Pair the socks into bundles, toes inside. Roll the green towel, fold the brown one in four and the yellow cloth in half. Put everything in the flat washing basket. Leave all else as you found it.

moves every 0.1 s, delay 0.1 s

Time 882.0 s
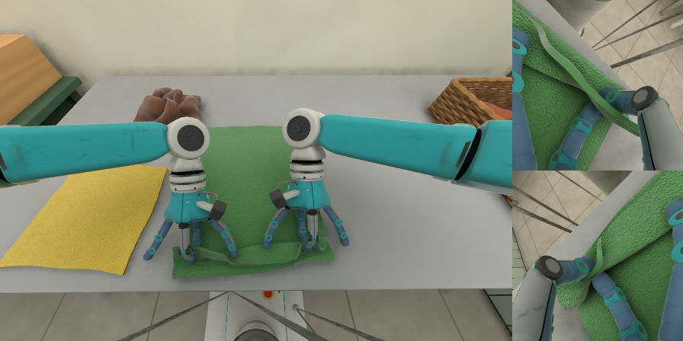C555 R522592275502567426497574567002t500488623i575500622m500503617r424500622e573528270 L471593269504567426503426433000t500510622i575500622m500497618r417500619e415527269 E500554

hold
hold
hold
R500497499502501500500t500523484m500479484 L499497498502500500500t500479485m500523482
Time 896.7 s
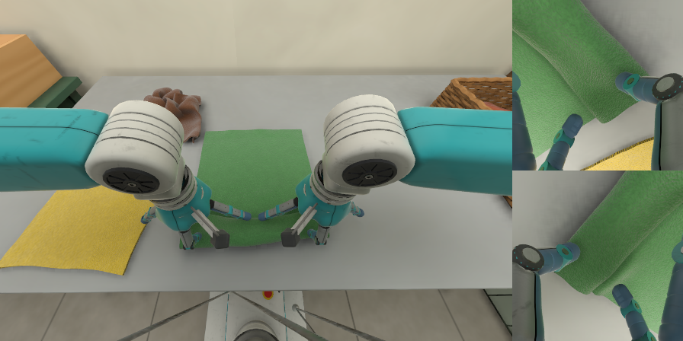C555 R524586283499600507496493600047t500470623i591500613m500530624r405500610e596525267 L472586281500600507504507400047t500530623i594500611m500470623r404500608e401522268 E500554

R500499490503500500500 L501499490503500500500
hold
L500499499
hold
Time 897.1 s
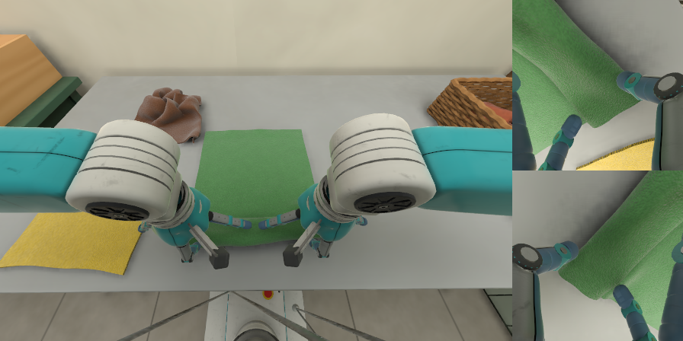C555 R524586281499600509496491599048t500469623i591500613m500530624r405500610e596526265 L472586279500600510504510401048t500531623i594500611m500469623r404500608e401523267 E500554

R500498500501499500500
R500499499502495500500 L500499496502505500500
R499500498503490501500m500501500 L501500493504510500500
R499500498504488501500 L501501492505513499500
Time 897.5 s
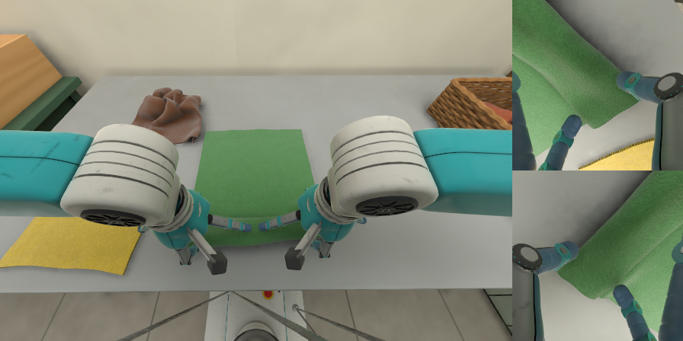C555 R524586281498599512488488599048t500469623i591500613m500531624r405500610e597525266 L472586277500599512497512401048t500531623i594500611m500469623r404500608e401523267 E500554

R499501499505487501500e504494505 L501501493504513499500
R499502499504487501500 L501501494504513499500
R500502499504487501500 L501502495504513499500m500499500
R500503499504487501500 L501503496505513500500e498496504
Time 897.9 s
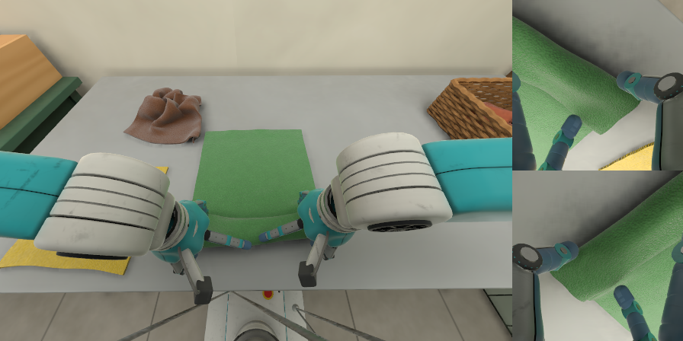C555 R524587281494598517472482594049t500469623i591500613m500531624r405500610e598524267 L473587275504598518481518404048t500531623i594500611m500469623r404500608e399522267 E500554

R500503499504488501500 L500503497504512500500
R500504499503493501500 L500504498502507500500
R500505500 L500505500
R501507500 L500507500
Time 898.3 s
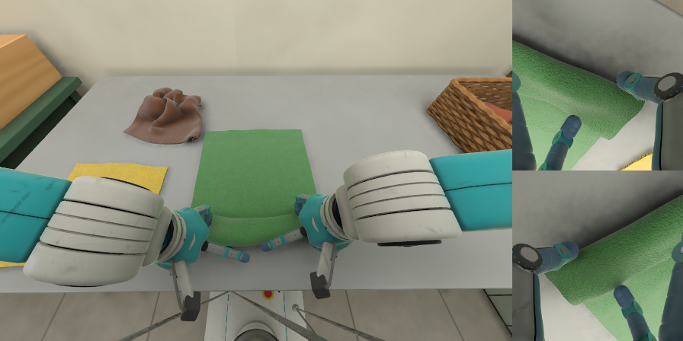C555 R523589281490597521460477589049t500469623i591500613m500531624r405500610e600522267 L473589274507597521468523408049t500531623i594500611m500468623r404500608e399521268 E500554

R500508500 L500508500
R500509501 L500509501
R500509501t500501499i505500496m500498499 L500509501i503500498m500501500
R500506500t500505499i504500497m500492498r500500499 L500505500501500499500t500496499i502500498m500506498r501500501
